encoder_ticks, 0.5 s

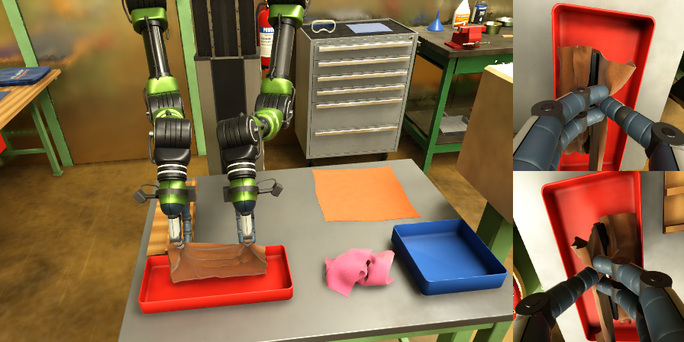R joints -17 35 75 -12 -64 -164, 737 -43 983, 13 2 -99, -99 -4 -13, 0, tips 0 -8 145, 12 3 146, -12 2 147. L joints -14 30 82 -17 -67 -159, 719 102 973, 13 2 -99, 98 12 13, 0, tips 0 10 144, 12 1 146, -12 0 145. Torso joints 658. Base. Camera 1353 162 1560, -84 -4 -54, -3 100 -4
1852,2447,2905,1915,1317,179,0,0,-8,145,12,3,146,-12,2,147,1890,2390,2980,1854,1284,240,0,0,10,144,12,1,146,-12,0,145,658,0,0,2048

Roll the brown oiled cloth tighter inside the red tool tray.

1851,2435,2938,1915,1281,182,0,0,13,133,12,-13,137,-12,-17,137,1885,2381,3006,1857,1252,236,0,0,-9,134,12,18,137,-12,14,137,658,0,0,2048
